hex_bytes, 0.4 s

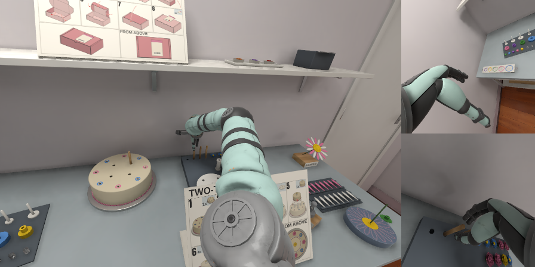R 8 499 758, 0 100 0, 19 0 98, 28, tips 13 19 105, 20 60 105, 6 60 106. L -487 110 -273, 0 100 0, 91 0 -41, 81, tips 13 10 103, 18 -89 104, 3 -90 105. Base. Head -66 27. Camera 617, 4 48 88, 100 -8 0

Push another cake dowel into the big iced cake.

80D80098C800800800A518008008008008008008008008008007FA802800800800000800800800800800800800800800800800800800800
